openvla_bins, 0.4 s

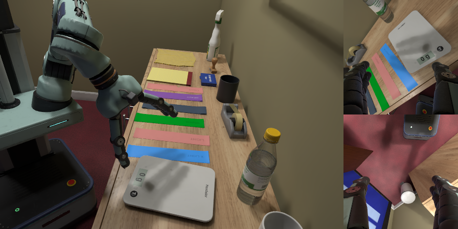R -462 60 387, -8 82 56, 74 -33 59, 152, tips 0 -92 177, 15 90 178, -15 90 178. L -64 52 642, 45 71 55, -61 69 -39, 152, tips 0 92 177, 15 -91 178, -15 -91 178. Camera 523, 8 -82 -56

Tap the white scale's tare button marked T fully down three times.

128 128 128 128 128 128 255 128 128 128 128 128 128 128 128 128 145 156 114 116 133 119 255 128 128 128 128 128 128 128 128 128
